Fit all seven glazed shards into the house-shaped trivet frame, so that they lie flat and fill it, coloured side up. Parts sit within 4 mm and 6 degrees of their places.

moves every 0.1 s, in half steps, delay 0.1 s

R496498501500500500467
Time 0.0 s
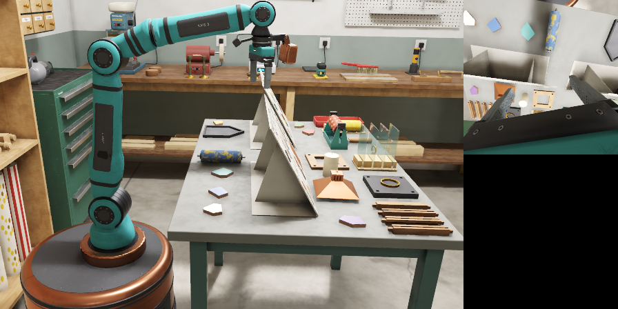C520 R527571615500600500467500594110

R493500498500510500500
R485502494500528500500
R475506487499554498500
R466510480499576498500
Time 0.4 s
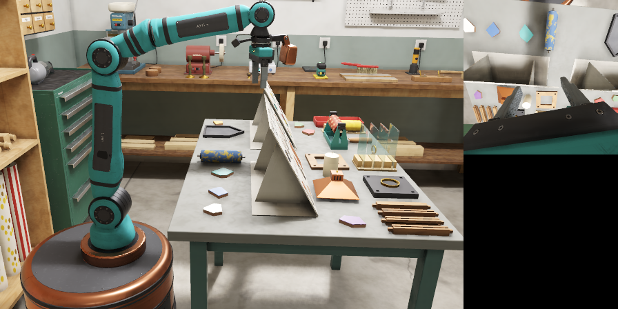C520 R525571614500600500478500598077

R458514474500592500500
R455518472500602500500
R453518473500606500500
R453518473500606500500
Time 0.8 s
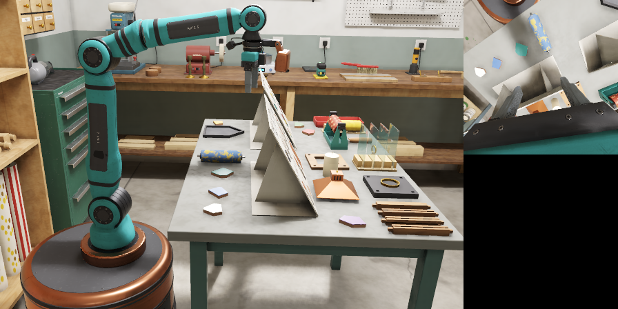C520 R518575609500600500538500592077

R453518473500606500500
R455518472498606501500
R455518472498606501500
R453518473498606501500
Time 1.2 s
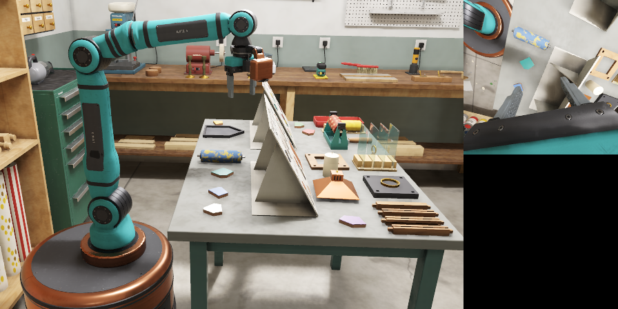C520 R510579604500600500589500545077

R453520471500606500500
R453526471500606500500
R458552474500600500500
R461584477498590501500
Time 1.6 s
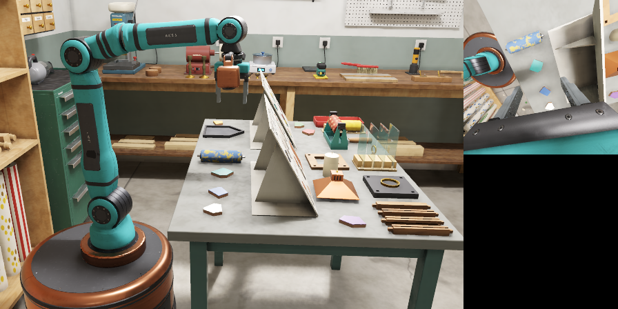C520 R501584598501600500597499477077

R469614483498570501500
R477630488500546500500
R487638492500528500500
R489640493500522500500
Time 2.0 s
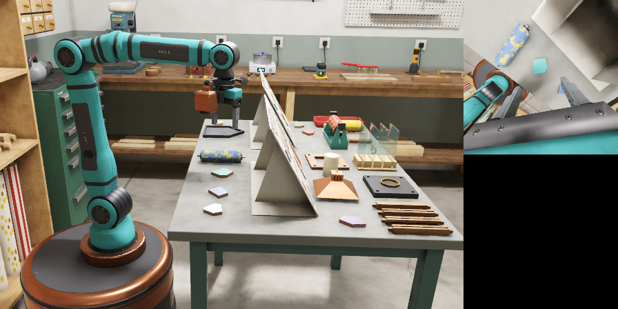C520 R496606595501600500579500439077

R490634495500520500500
R488624495500518500500
R491602497498514501500
R493574498498510501500
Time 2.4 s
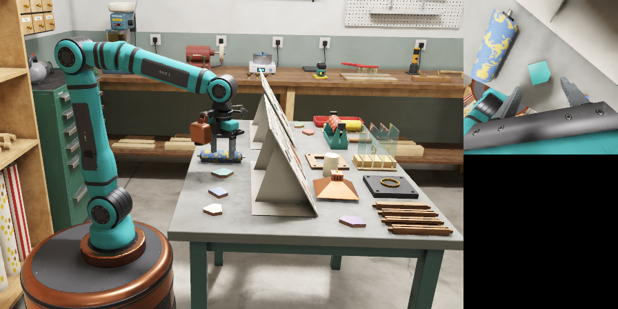C520 R495631594500600500571500429077

R496542499
R497518499
hold
R498498501
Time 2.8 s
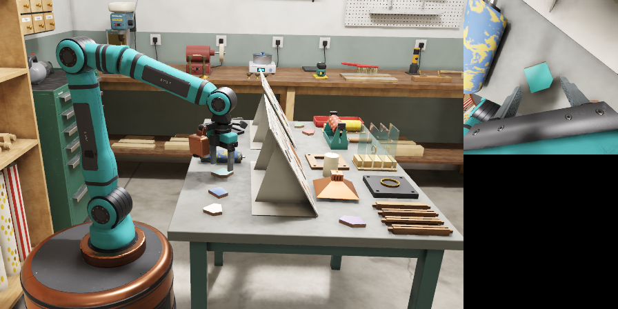C520 R494639594500600500568500427077

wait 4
R496496501
hold
hold
hold
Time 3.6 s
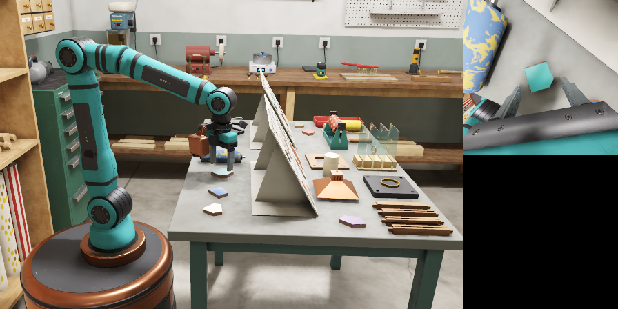C520 R494639594500600500568500427077

R498510501500502500490
R498522501
R500530500499502498500
R499526498
R497514499
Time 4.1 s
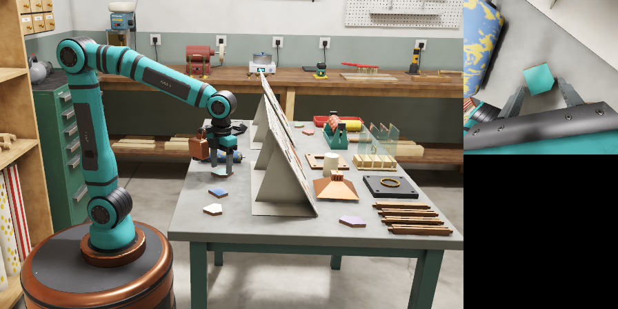C520 R494643594500600500567500426067

hold
hold
R498498501500500500476
hold
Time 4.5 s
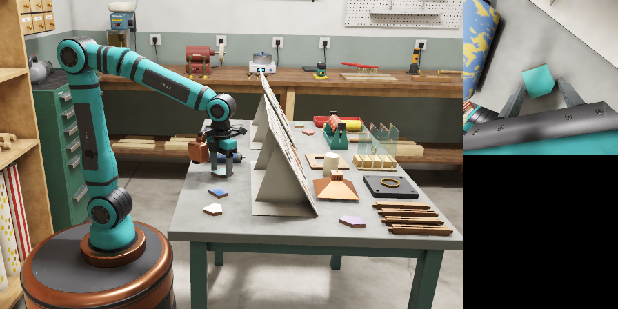C520 R494645593501600500567499426067

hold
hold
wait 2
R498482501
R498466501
